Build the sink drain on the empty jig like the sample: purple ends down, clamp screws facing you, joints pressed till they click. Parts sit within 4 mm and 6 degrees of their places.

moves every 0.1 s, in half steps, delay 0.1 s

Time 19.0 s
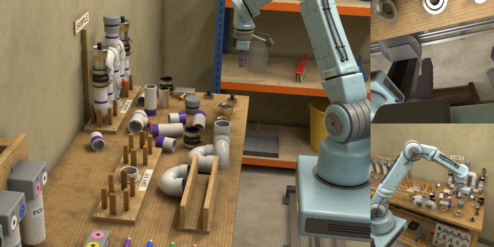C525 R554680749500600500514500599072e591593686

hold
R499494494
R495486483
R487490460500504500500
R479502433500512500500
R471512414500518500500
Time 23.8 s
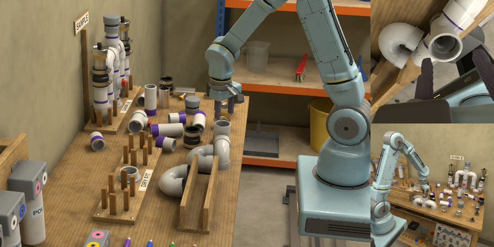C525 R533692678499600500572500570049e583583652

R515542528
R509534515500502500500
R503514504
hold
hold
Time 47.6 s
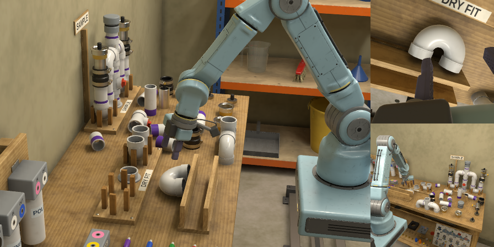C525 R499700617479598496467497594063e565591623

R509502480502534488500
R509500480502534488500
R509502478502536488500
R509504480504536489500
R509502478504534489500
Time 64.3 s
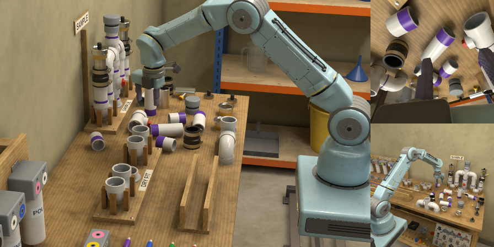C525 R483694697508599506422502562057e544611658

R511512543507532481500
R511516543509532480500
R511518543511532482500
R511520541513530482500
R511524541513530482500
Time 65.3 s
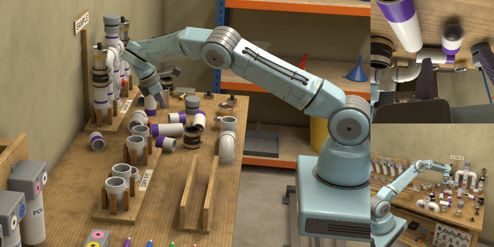C525 R490707718545588511472502596057e530640666

R513532520507510495500
R512528512
R509516507
hold
hold
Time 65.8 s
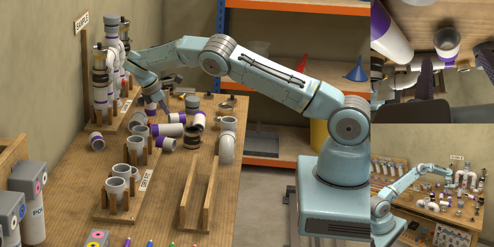C525 R492712721548587512476500597057e529643668

hold
R506512501
R512526502
R521542505e495508495
R528548508
R520536509502500498500
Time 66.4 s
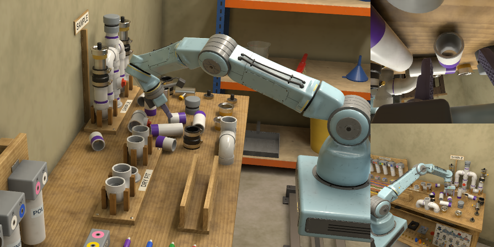C525 R496719722548587512476500597057e528644667

R510518509
R503508506500500500500
hold
hold
hold
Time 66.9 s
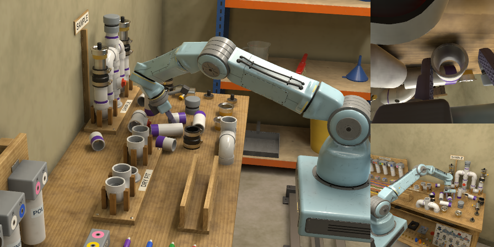C525 R498723724549587512476500597057e528646668

R498500500500500500469
hold
R500500500
hold
hold
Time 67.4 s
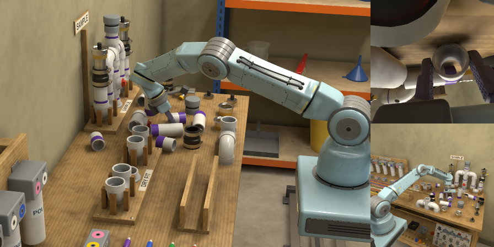C525 R498723724549586512476500597041e528646668

hold
hold
hold
R500484500500500502500
R500452502501500504500
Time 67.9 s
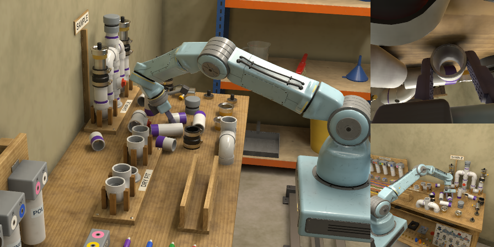C525 R498723724549587512476500597040e528645668

R497424494502500510500
R490410477504502522500
R485404460505504530500
R482404452506506534500
R479408447506506534500
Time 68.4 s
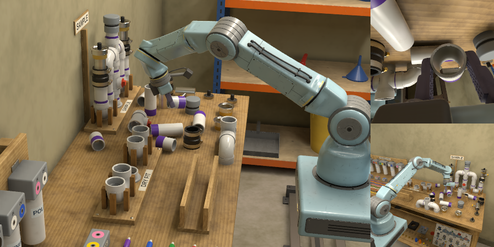C525 R496701718532594514479492597040e538621659

R478416441504506534500
R476428431502506536500
R475440421502506538500
R472456415502506536500e549440439
R471468412500506536500
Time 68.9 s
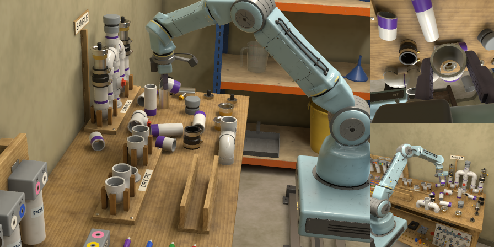C525 R489681699499599517489483598040e552600645

R469476410500506536500
R471482410500506536500
R470490408498506537500
R470496408498506539500
R470500408498504537500
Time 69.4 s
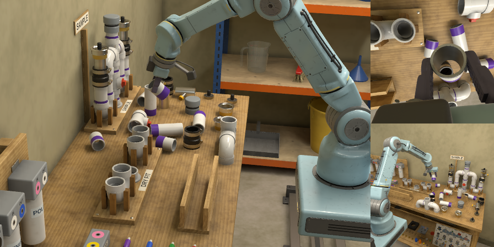C525 R481676674467593517501482598040e563591632

R470502406496504537500
R470508404494504537500
R469514402494504537500
R470524406494504537500
R472536407494502537500
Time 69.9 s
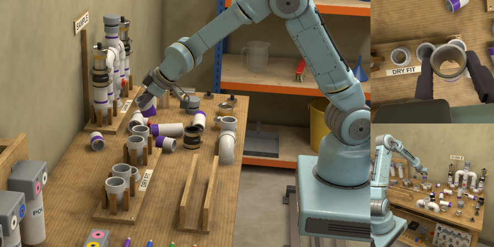C525 R472678648437576516511488599040e566590624

R473550413494502537500
R477564423494502536500
R482572438493500530500
R486570454494500523500
R491560471497500517500
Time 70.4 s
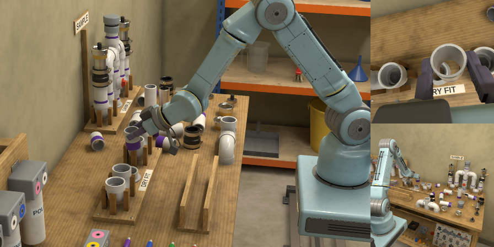C525 R466695628417555513515498599040e552601623

R495544483
R497528494
hold
R500502500
hold
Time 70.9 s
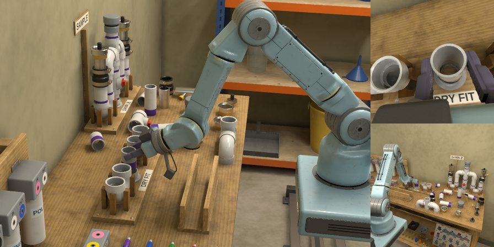C525 R465704624414550513515500599040e546606621

hold
R500504502496500501500
R500508502492500501500
R500510500492500501500
R500510500
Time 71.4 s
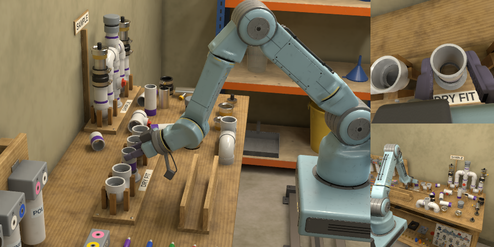C525 R465705625414550511515504599040e545607623

R500514500
R500518500
R500518500
R500520500
R500518500500500498500
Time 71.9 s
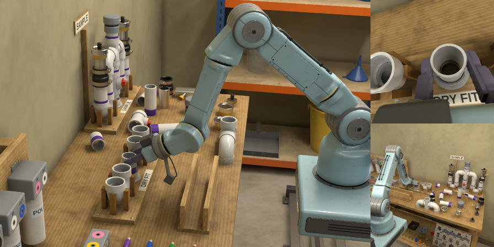C525 R465709625414550511515504599040e543610623

R500520500497500496500
R500524500497500494500
R500530500495500493500
R500536500492500491500
R500538498
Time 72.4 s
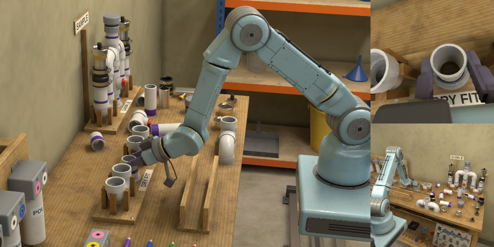C525 R465710625414550511515504599040e542611623

R500540498
hold
hold
R500526500493500493500
R500512500495500497500
R500504500496500499500
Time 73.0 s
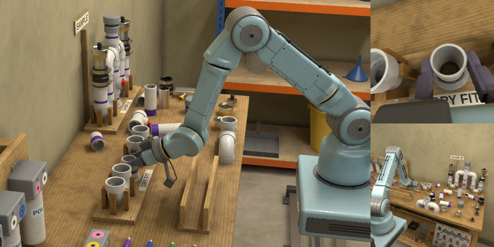C525 R465710625414550512515503599040e542611622

R500498500
hold
R500496500498498500500
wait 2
R500500500500500500500
hold
